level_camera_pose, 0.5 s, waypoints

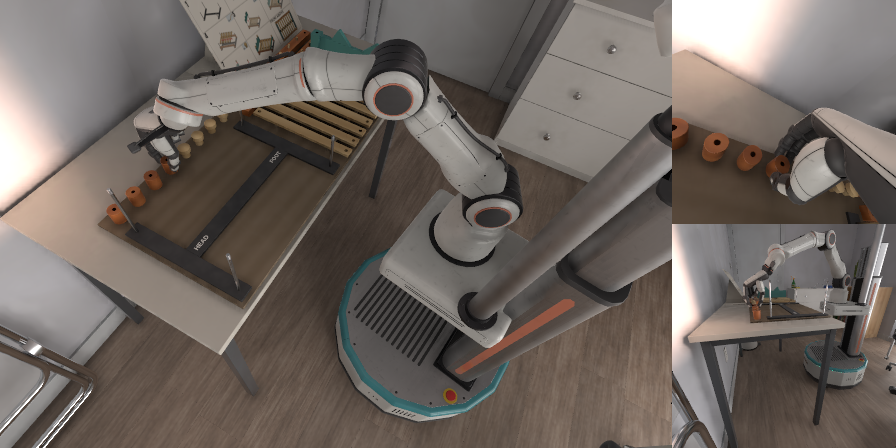R -371 788 674, 0 100 0, -74 0 68, 24, tips 22 43 176, 33 89 178, 9 87 177, -14 57 90, -30 56 81. Base. Camera 1617, 7 84 54, 100 -8 0
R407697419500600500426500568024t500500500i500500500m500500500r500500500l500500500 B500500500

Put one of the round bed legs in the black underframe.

R415683427500600500412500548009t502525492i498487496m499488495r500502492l500501495
